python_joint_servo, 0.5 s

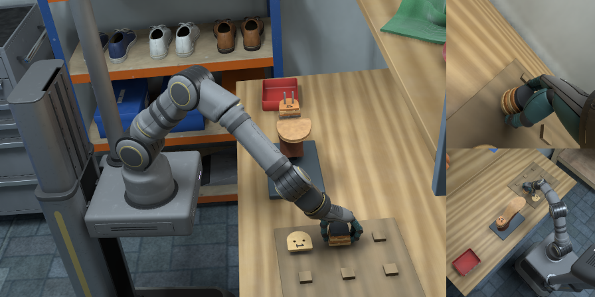R joints 16 36 -17 94 60 33 -77, 550 -190 29, 0 2 -100, 100 6 0, 45, tips 13 10 105, 18 67 105, 3 68 105. Torso joints 485. Base. Camera 444 -1151 1002, -12 80 -58, 99 7 -10
arm.servo_j([0.278, 0.621, -0.292, 1.635, 1.048, 0.576, -1.341])
arm.gripper.move(0.045)
arm.move_thumb(0.013, 0.010, 0.105)
arm.move_index(0.018, 0.067, 0.105)
arm.move_middle(0.003, 0.068, 0.105)
torso.move(0.485)
base.move(0.000, 0.000, 0.000)

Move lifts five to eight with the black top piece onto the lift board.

arm.servo_j([0.281, 0.625, -0.286, 1.638, 1.055, 0.569, -1.350])
arm.gripper.move(0.049)
arm.move_thumb(0.013, 0.007, 0.105)
arm.move_index(0.018, 0.070, 0.105)
arm.move_middle(0.003, 0.070, 0.105)
